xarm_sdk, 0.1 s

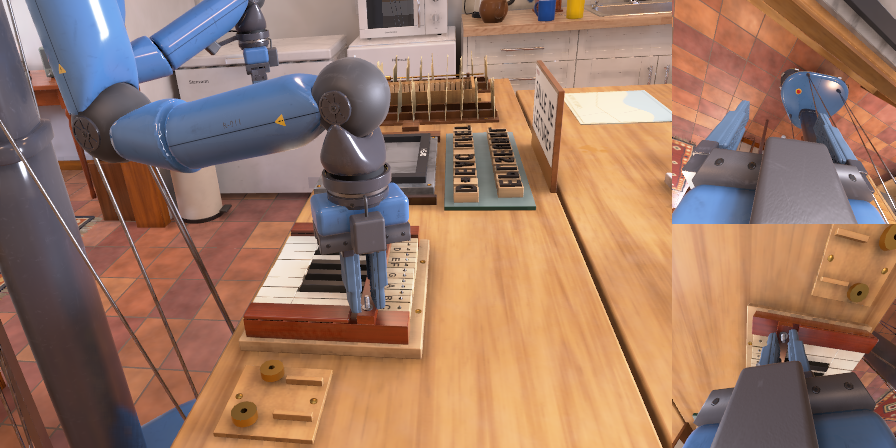R 365 -419 945, 0 0 -100, -100 -1 0, 16. L 300 300 1010, 0 0 -100, 0 -100 0, 94. Base. Camera 267 -950 1294, 12 89 -43, 98 -17 -9
right.set_servo_cartesian([364.9, -418.9, 944.9, -180.0, 0.0, -89.2])
right.set_gripper_position(146)
left.set_servo_cartesian([299.9, 299.8, 1009.9, 179.9, -0.1, -0.1])
left.set_gripper_position(850)
base.move(0.0, 0.0, 0.0)

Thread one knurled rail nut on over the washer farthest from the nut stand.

right.set_servo_cartesian([365.0, -418.9, 946.7, -180.0, 0.0, -89.2])
right.set_gripper_position(236)
left.set_servo_cartesian([300.0, 299.8, 1009.9, 179.9, -0.1, -0.1])
base.move(0.1, 0.2, 0.0)
